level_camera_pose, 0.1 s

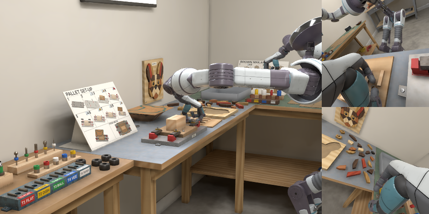R 739 332 2927, 0 100 0, -75 1 66, 14, tips 22 34 153, 23 82 155, 8 55 93. L 185 541 2433, 3 100 1, -97 3 -24, 5, tips 24 -40 133, 26 -77 135, 9 -54 93. Base. Camera 555, 0 18 98, 100 1 0
R685583982500600500425501566014t500500500i500500500m500500500 L546635858503600501403503476005t500500500i500500500m500500500 B500500500

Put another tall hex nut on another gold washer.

Rm500500499 L546635858503600501403503477000t500496500i501505500
